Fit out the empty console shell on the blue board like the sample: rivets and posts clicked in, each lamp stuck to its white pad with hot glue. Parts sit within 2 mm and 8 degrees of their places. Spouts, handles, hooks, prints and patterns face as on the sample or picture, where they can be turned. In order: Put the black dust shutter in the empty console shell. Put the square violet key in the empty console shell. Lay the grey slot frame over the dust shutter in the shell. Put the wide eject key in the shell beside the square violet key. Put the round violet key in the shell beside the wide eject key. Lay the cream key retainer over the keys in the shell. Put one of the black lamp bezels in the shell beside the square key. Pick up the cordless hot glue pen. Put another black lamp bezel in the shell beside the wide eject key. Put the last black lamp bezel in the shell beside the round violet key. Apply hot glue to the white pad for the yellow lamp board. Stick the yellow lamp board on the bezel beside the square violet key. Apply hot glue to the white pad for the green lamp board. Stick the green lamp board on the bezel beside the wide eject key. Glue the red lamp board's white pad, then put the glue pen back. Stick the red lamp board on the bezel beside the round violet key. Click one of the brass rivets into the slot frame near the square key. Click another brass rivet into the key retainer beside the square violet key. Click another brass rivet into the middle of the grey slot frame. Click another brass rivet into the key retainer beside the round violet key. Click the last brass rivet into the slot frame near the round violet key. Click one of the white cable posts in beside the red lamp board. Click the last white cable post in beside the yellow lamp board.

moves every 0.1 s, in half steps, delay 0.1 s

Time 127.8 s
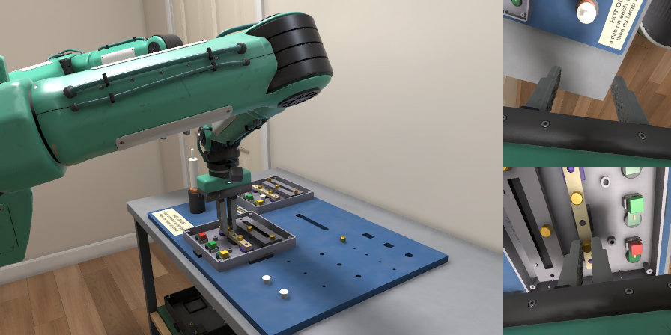C516 R482600474500600500414500449011e511505394 L448556528499600499422499437060e366513571

hold
hold
hold
R499506497
R499500497500500500510
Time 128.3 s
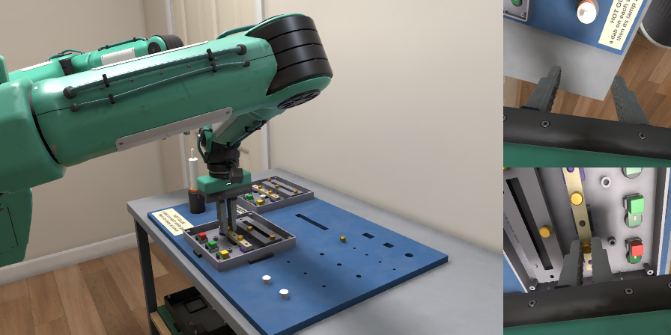C516 R482600474500600500414500449011e511506394 L448557528499600499422499437060e367513571

R499500497502500501505
hold
hold
R499494497
